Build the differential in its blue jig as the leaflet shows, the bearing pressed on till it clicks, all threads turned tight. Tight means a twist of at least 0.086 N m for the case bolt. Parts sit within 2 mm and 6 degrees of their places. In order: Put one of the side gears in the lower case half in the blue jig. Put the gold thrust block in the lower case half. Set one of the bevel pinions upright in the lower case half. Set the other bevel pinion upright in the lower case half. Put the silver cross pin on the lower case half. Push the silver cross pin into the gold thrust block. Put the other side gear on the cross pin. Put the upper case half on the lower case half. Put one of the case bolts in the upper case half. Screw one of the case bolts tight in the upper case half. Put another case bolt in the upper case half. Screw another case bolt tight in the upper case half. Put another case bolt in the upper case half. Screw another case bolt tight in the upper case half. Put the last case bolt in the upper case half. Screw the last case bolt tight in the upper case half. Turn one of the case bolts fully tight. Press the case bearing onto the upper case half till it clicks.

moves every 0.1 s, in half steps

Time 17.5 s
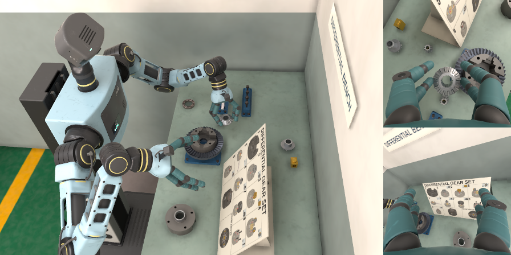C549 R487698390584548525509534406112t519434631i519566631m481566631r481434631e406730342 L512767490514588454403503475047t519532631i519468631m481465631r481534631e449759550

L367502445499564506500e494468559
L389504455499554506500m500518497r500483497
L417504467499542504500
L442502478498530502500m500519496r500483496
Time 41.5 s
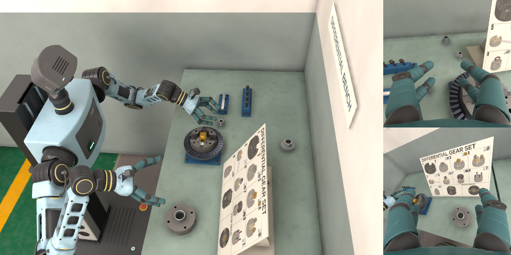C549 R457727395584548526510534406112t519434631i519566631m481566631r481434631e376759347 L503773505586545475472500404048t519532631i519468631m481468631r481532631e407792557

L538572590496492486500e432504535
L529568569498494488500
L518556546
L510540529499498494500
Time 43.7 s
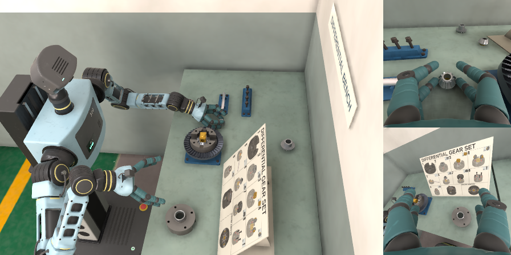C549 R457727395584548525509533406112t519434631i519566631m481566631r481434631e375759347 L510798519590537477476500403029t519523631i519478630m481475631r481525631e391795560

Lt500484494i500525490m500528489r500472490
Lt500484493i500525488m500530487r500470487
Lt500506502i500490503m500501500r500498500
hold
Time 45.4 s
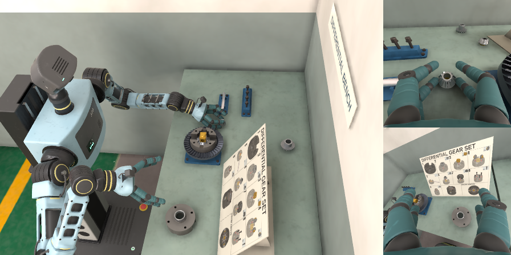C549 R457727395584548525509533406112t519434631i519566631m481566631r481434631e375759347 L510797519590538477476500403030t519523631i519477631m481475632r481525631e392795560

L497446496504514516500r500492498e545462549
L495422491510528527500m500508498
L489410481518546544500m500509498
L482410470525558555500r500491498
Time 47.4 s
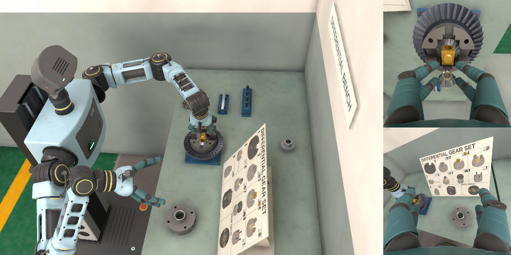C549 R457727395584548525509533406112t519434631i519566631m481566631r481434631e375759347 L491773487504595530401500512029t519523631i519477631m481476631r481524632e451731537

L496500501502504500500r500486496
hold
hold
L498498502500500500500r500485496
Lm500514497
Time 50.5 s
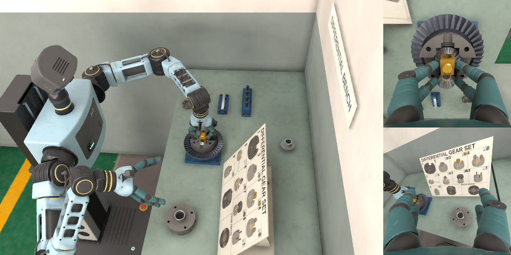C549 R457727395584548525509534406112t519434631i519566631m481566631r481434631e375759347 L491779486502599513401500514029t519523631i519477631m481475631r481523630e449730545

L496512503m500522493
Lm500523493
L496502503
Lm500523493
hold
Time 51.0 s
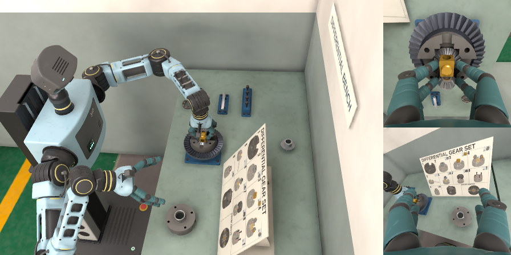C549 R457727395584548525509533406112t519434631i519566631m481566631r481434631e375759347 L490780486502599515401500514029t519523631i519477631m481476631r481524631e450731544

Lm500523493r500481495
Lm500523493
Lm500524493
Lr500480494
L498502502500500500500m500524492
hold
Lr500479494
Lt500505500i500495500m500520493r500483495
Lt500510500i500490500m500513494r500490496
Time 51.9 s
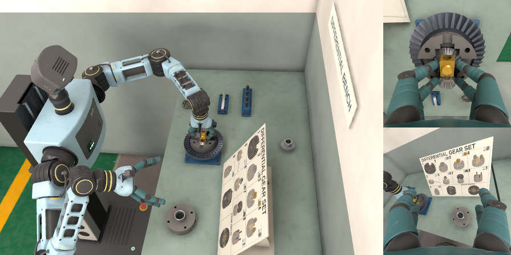C549 R457727395584548526509534406112t519434631i519566631m481566631r481434631e375759347 L490780486502599516401500514033t519525631i519475631m481476632r481524632e450731543

Lm500512495r500492496
Lm500510495r500493496
Lm500508496r500494497
Lm500506497r500495498
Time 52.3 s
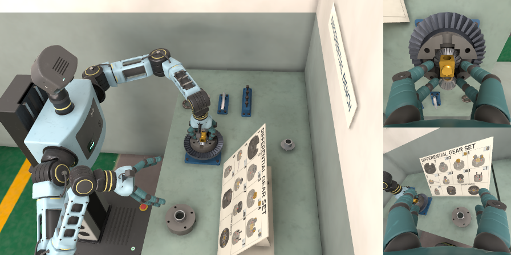C549 R457727395584548525509533406112t519434631i519566631m481566631r481434631e375759347 L490780486502599515401500514048t519533631i519468631m481476629r481526630e450731543

Lm500504498r500496499
Lm500503499r500497499
Lm500501500r500498500
Lm500500501r500499500
Lm500499501r500501501
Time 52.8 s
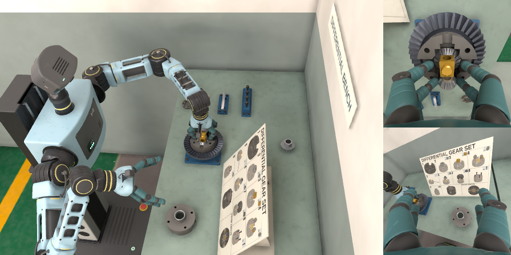C549 R457727395584548525509533406112t519434631i519566631m481566631r481434631e375759347 L490780486502599515401500514049t519533631i519468631m481475630r481526630e450731544

Lm500498501r500502501
Lm500496501r500503501
Lm500495501r500505501
Lm500494501
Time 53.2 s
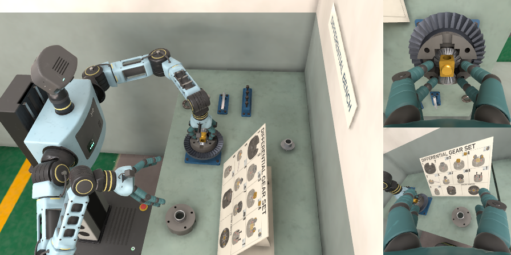C549 R457727395584548525509533406112t519434631i519566631m481566631r481434631e375759347 L490780486502599515401500514049t519533631i519468631m481472631r481529631e450731544

Lm500495500r500504500
hold
Lm500498500
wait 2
L498490502
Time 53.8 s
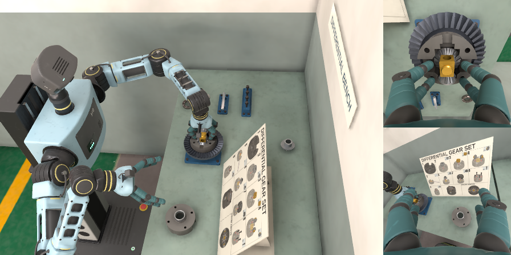C549 R457727395584548525509533406112t519434631i519566631m481566631r481434631e375759347 L490780486502599515401500514049t519533631i519468631m481467631r481533631e450731544

L498478502t500499500r500499500
L501452504494496501500
L507430505486490502500
L530416512468476502500e489476526
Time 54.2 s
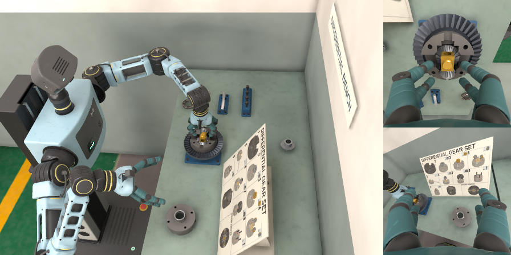C549 R457727395584548526509534406112t519434631i519566631m481566631r481434631e375759347 L491775486501599513401500512048t519532631i519468631m481467631r481532631e449729544

L553414519450464501500
L578428526435456498500
L591446531429452493500
L595468532428452489500
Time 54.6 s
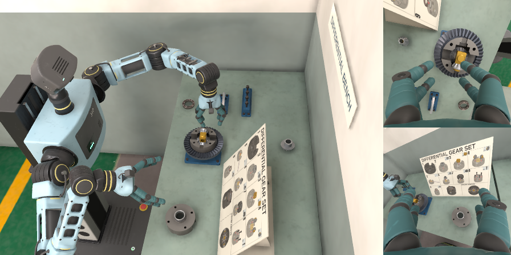C549 R457727395584548526509534406112t519434631i519566631m481566631r481434631e375759347 L501763488502599483400500491048t519532631i519468631m481467631r481532631e447728550

L593486530434454486500
L580496526444460485500
L565502522454466484500
L546506516466474486500
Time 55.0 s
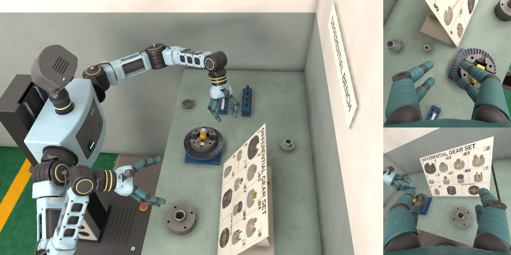C549 R457727395584548526509533406112t519434631i519566631m481566631r481434631e375759347 L515761492515588454405500469048t519532631i519468631m481467631r481532631e445733557

L530506512477482491500
L515504506487490494500
hold
hold
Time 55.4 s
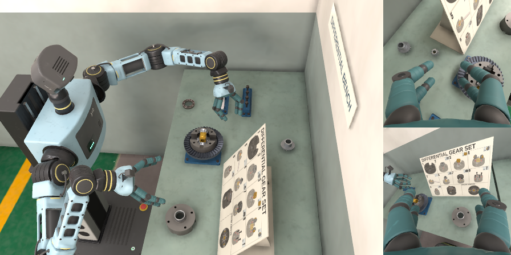C549 R457727395584548525509533406112t519434631i519566631m481566631r481434631e375759347 L519762493522582447408500462048t519532631i519468631m481467631r481532631e443736560

hold
hold
L500500502500500498500
L506500503503502492500
L521500505506506481500
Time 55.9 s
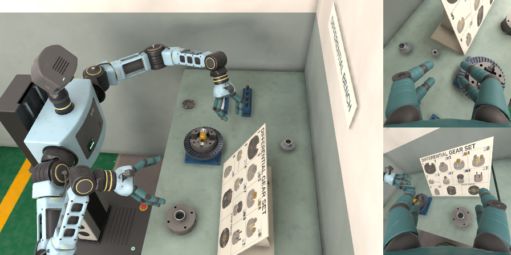C549 R457727395584548525509533406112t519434631i519566631m481566631r481434631e375759347 L519762493523582447408501462048t519532631i519468631m481467631r481532631e443736561

L541498507513512464500
L562496510521518445500
L582488511531526425500
L597478514541534410500e503518490
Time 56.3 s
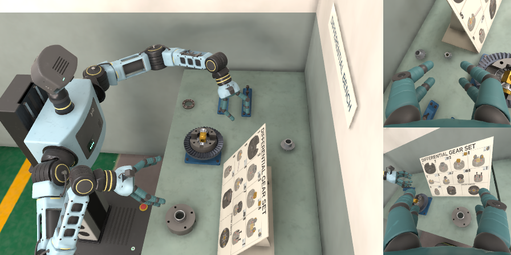C549 R457727395584548525509533406112t519434631i519566631m481566631r481434631e375759347 L528761494539579452408527471048t519532631i519467631m481467631r481532631e444736560

L609460516554540392500e508522485
L613442515571546378500e506528485
L611418514589550365500i500501500e506532483
L598396505608552355500e504538483
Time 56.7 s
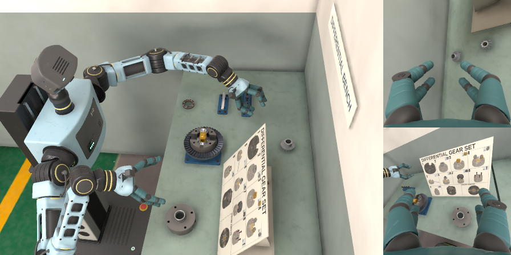C549 R457727395584548525509533406112t519434631i519566631m481566631r481434631e375759347 L547754497571559462440579509048t519532631i519467631m481467631r481532631e445740557

L578378494627550346500e504536483
L553368487643544342500e500540486
L526368482659536342500e497538490
L500378486669524345500e495538495
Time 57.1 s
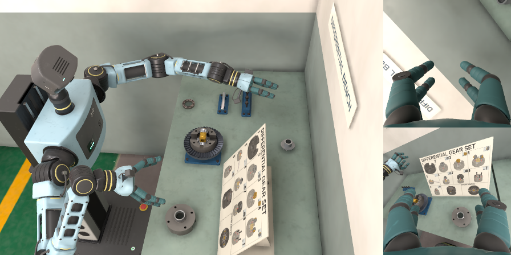C549 R457727395584548525509533406112t519434631i519566631m481566631r481434631e375759347 L559733496593513465519565574047t519532631i519468631m481467631r481532631e445745555

L478400487678512348500e492538501
L463430483683504353500
L452466474685498359500
L447502467686496365500
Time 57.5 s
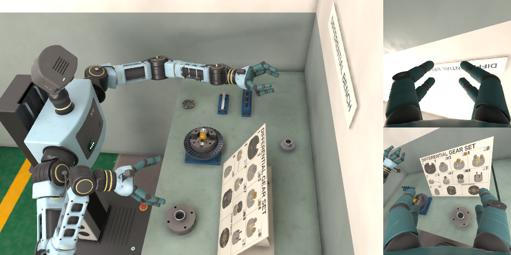C549 R457727395584548526509533406112t519434631i519566631m481566631r481434631e375759347 L555719493585477453532453582047t519532631i519468631m481467631r481532631e444749557

L447542465685496371500
L453576468682498379500
L461604479677502390500e487530506
L471622494669504401500e489526506
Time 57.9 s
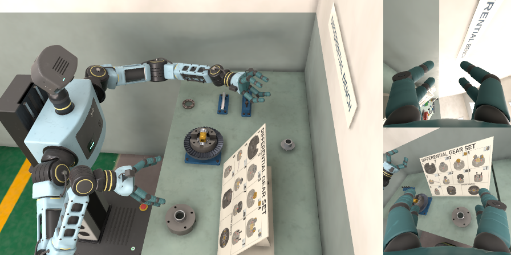C549 R457727395584548526509533406112t519434631i519566631m481566631r481434631e375759347 L547728487570482431476403501047t519532631i519468631m481467631r481532631e441754559

L479632513658508415500e489524506
L488634528644510429500e491520505
L493626539629512441500e491516505
L496610547613512453500e494512503
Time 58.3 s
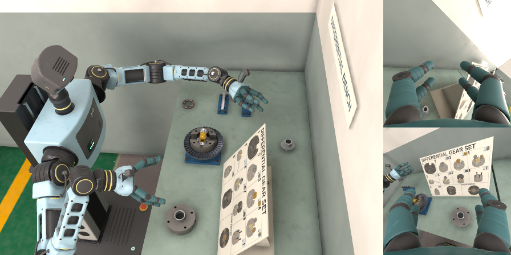C549 R457727395584548525509533406112t519434631i519566631m481566631r481434631e376759347 L545749490566512426440450438047t519532631i519468631m481467631r481532631e439758560

L498594549594512464500e494508503
L498574545575510474500e496506503
L499554536556506483500e498504500
L499532524535504491500
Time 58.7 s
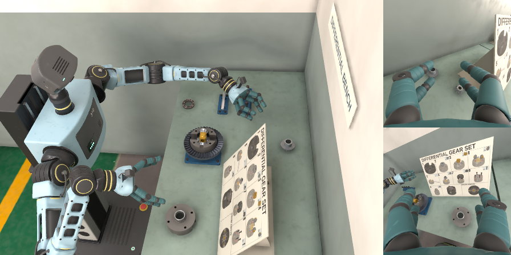C549 R457727395584548525509533406112t519434631i519566631m481566631r481434631e375759347 L545763497566533432430493429047t519532631i519468631m481467631r481532631e438759561

hold
L499506506508500499500
L498500502
hold
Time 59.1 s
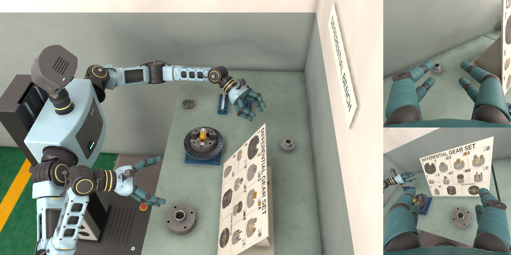C549 R457727395584548525509533406112t519434631i519566631m481566631r481434631e375759347 L545765498566538435430500429047t519532631i519468631m481467631r481532631e438759561

hold
L497494490500502500500
L495492474500504500500
L491504447500508500500
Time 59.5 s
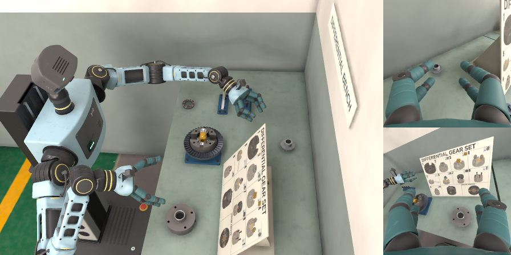C549 R457727396584548525509533406112t519434631i519566631m481566631r481434631e375759347 L545765496565538434429500429047t519532631i519468631m481467631r481532631e439759560

L488524421498512500500
L485556403498514500500
L485582399498514498500
L485594413500512498500
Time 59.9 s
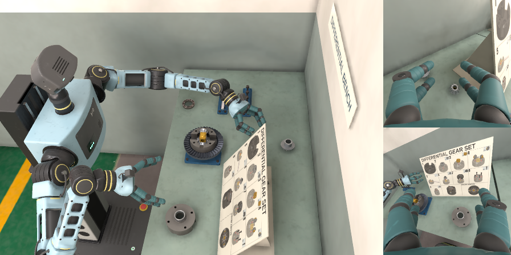C549 R457727395584548525509533406112t519434631i519566631m481566631r481434631e375759347 L543773482560537430424500435047t519532631i519468631m481467631r481532631e440762554

L487590435
L491574459500504500500
L493554477
L496530488500502500500
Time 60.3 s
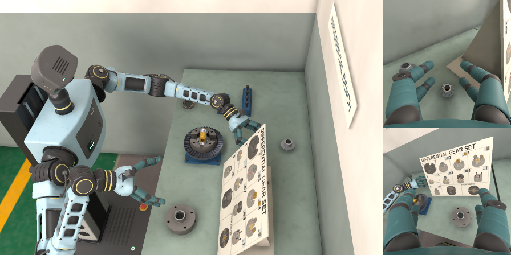C549 R457727395584548525509533406112t519434631i519566631m481566631r481434631e375759347 L542785474559537428422500437047t519532631i519468631m481467631r481532631e440767548

L497514496
hold
hold
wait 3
L498506500
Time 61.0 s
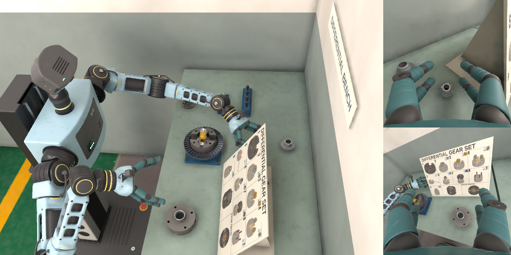C549 R457727395584548525509533406112t519434631i519566631m481566631r481434631e375759347 L542786474558537428422500437047t519532631i519468631m481467631r481532631e440768547

L498516500
L498532502
L498544502i500501500
L498548502t500494499i500509499m500509499r500491499
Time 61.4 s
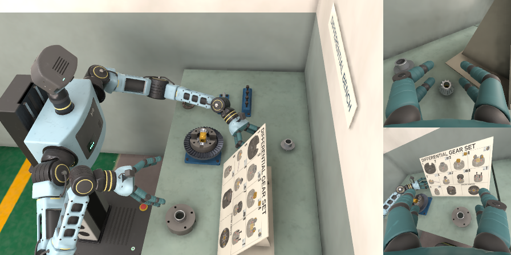C549 R457727395584548525509533406112t519434631i519566631m481566631r481434631e375759347 L542790474558537428422500437047t519532631i519468631m481467631r481532631e440769546

L498546502t500497500i500503500m500504500r500497500
L498536502t500491499i500513498m500513498r500487498
L498526500t500496500i500504500m500503500r500497500
Lt500496500m500504500r500496500
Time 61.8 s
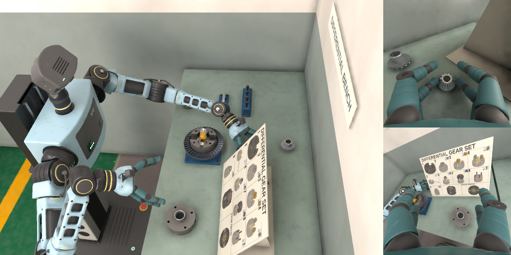C549 R457727395584548525509533406112t519434631i519566631m481566631r481434631e375759347 L542797474558537427422500437031t519524631i519477630m481475630r481524630e439771544

Lt500497500i500506499m500507499r500493499
Lt500489497i500518494m500520494r500481494
Lt500482493i500528487m500531487r500470487
Lt500487494i500521490m500527489r500473489
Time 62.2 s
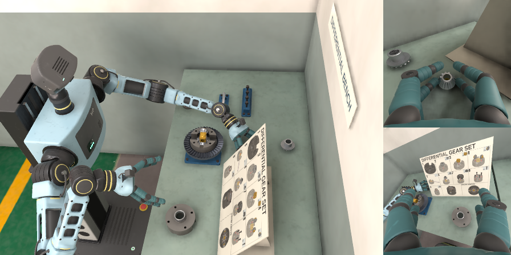C549 R457727395584548525509533406112t519434631i519566631m481566631r481434631e375759347 L542798474558537428422500437007t519514628i519491626m481476631r481524630e439772543

Lt500508503i500486505m500502501r500499501
hold
hold
Lm500504500r500497500
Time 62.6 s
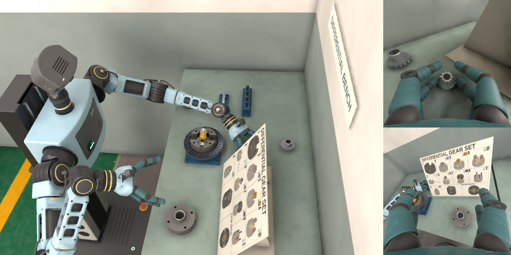C549 R457727395584548525509533406112t519434631i519566631m481566631r481434631e375759347 L542798474558537428422500437024t519521631i519481630m481474632r481525632e439772543

hold
Lt500501500m500505499r500496499
Lr500495499
L498500502m500506499
Lr500495499
Lm500507498r500494499
hold
Lm500507498r500493499
L498498500m500507498
L498488500m500508498r500492498
